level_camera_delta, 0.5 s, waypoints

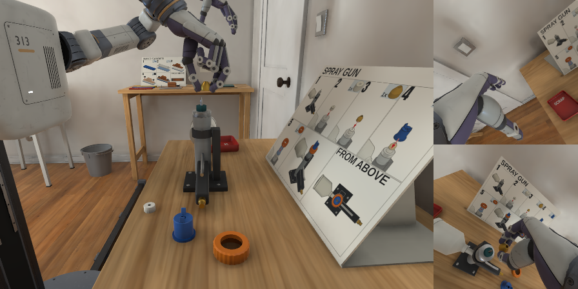R -23 45 532, 0 100 0, 100 0 3, 14, tips 15 31 124, 24 59 126, 6 61 125, -9 40 58, -21 40 53. L 0 -103 927, 0 100 0, -100 0 -4, 96, tips 15 12 123, 21 -106 124, 4 -106 125, -13 -107 122, -28 -104 102. Camera 276, 0 31 95, 100 1 0

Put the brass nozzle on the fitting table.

R564558423500500500486t501511497i499494498m500495498r500501499l500501499 L501500499
